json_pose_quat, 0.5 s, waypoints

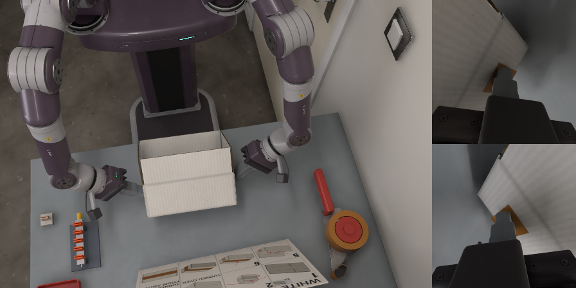R 494 -121 88, 10 70 -70, -11 71 69, 0. L 494 143 86, 18 -73 -66, 18 69 -70, 0. Base. Camera 895 4 1205, -41 9 -91, 18 98 1
{"right": {"position": [0.494, -0.121, 0.088], "rotation": [0.067, -0.032, 0.923, 0.378], "gripper": 0.000}, "left": {"position": [0.494, 0.143, 0.086], "rotation": [0.119, 0.049, 0.911, -0.393], "gripper": 0.000}, "base": [0.000, 0.000, 0.000]}

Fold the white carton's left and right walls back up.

{"right": {"position": [0.460, -0.110, 0.073], "rotation": [-0.145, 0.055, 0.912, 0.381]}, "left": {"position": [0.463, 0.143, 0.071], "rotation": [-0.091, -0.042, 0.910, -0.401]}}
